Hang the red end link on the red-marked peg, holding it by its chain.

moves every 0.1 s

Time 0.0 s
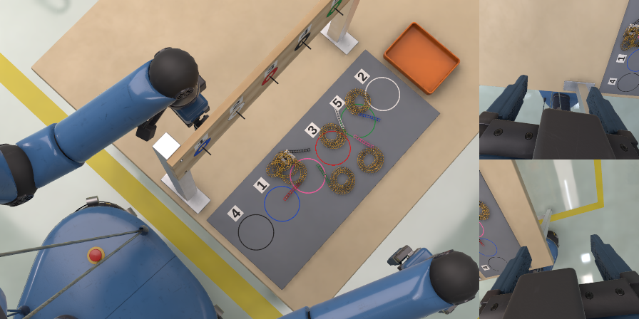C580 R574829252500600500568500426094e502785222 L472829328500600500568500426094e404794293

R500500500500500500486
R493501506501503502500
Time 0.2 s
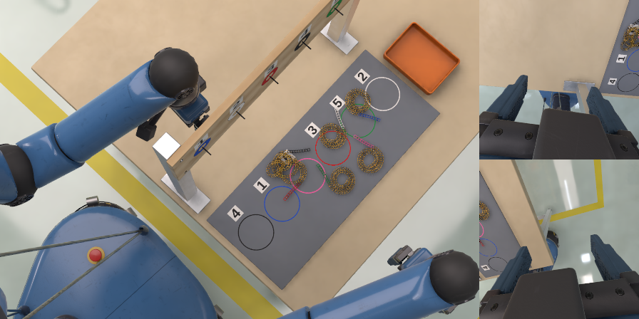C580 R574829252500600500567500426094e502785222 L472829328500600500568500426094e404794293

R484504515503508505471
R474508524505512507500
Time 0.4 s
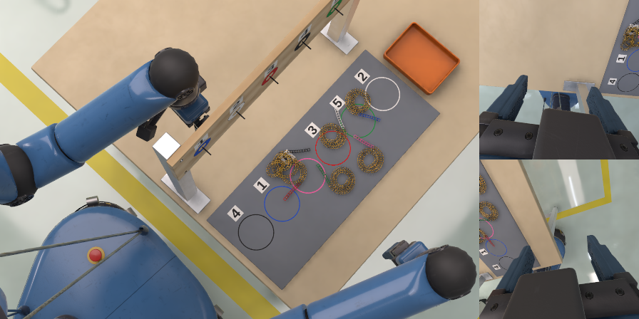C580 R571830255496600502563504423084e501785222 L472829328500600500568500426094e404794293

R466511531506514508466
R462513534506513507500
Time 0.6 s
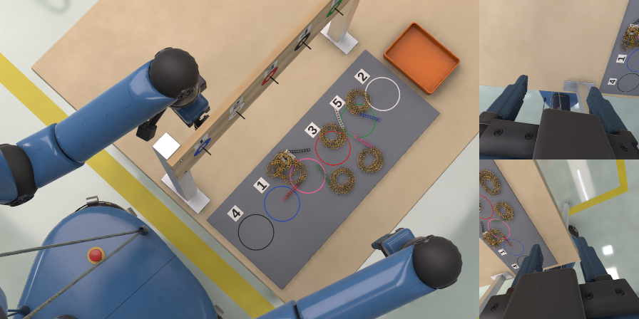C580 R561833264490599508552512415050e498786223 L472829328500600500568500426094e404794293

R461515535506511505481
R462516534505507503500
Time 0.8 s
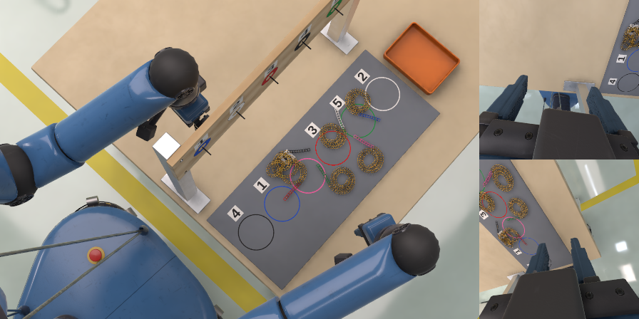C580 R553837272487598513545517412037e493788223 L472829328500600500568500426094e404794293

R463516533503502501485
R465517533501498498500
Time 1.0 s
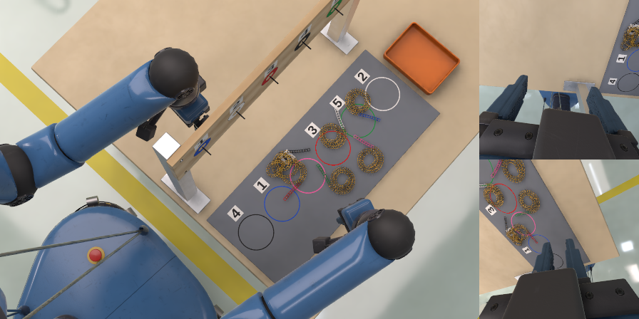C580 R545840279488598514545519413022e489790224 L472829328500600500568500426094e404794293

R466519533500494495491
R466520532499490493500
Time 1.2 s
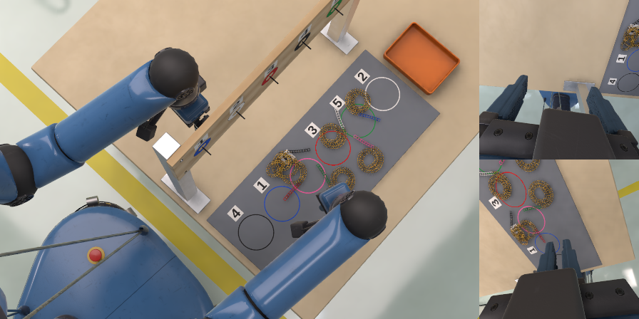C580 R537845286491599513551516415013e484791224 L472829328500600500568500426094e404794293

R467522530499487492500
R470524528498485491500
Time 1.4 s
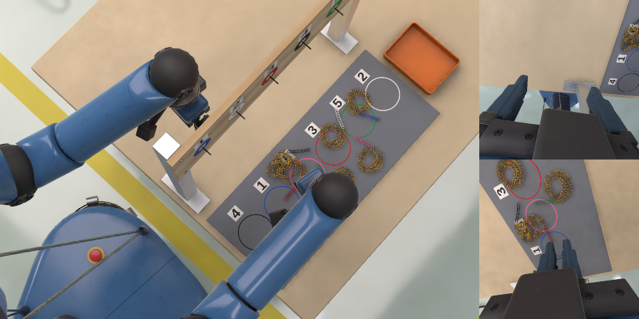C580 R532849291495599512558512419013e480792225 L472829328500600500568500426094e404794293

R473527524497484490500
R481525518498486491500
